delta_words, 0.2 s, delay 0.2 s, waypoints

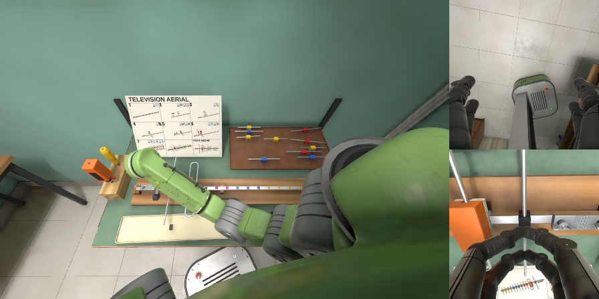R -227 670 310, -1 97 24, -100 0 -2, 0, tips 18 -7 146, 18 4 146, -18 5 146, -18 -5 146. L -483 622 -311, 0 100 0, -15 0 99, 126, tips 18 74 147, 18 -74 147, -18 -74 147, -18 74 147. Base. Head -25 55. Camera 756, 0 82 57, 100 0 0

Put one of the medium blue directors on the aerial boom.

R right 69 up 25 away 23 tipnear 2 ccw 14 tipright 3 open 18t500490500i500513501m500511500r500488501 L right 1 near 1 tipaway 0 B500500500
